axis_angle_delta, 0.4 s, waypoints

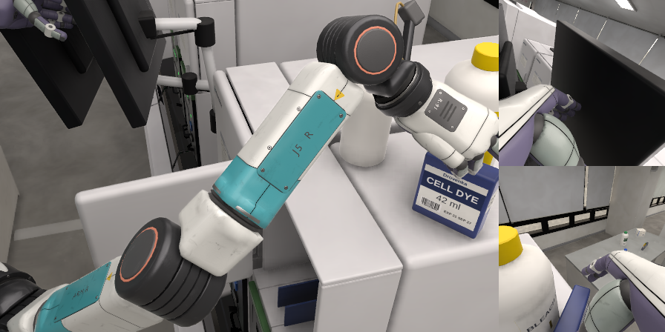R 386 -683 1780, 57 -10 -82, -18 -98 0, 93, tips 15 -10 122, 24 104 119, 6 105 123, -9 31 78, -19 32 71. L 399 21 1803, 36 -83 -43, -92 -40 0, 93, tips 15 10 122, 21 -103 119, 4 -105 123, -13 -106 119, -28 -102 98. Camera -200 -714 2166, 67 41 -62, 51 -86 -1

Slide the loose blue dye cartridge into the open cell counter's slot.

right position: 0.5 -0.2 -3.5; rotation: -0.61 0.67 0.43 0.1; thumb: 0.0 0.0 0.0; index: 0.0 0.0 0.0; middle: 0.0 0.0 0.0; ring: 0.0 0.0 -0.1; little: 0.1 0.0 0.0
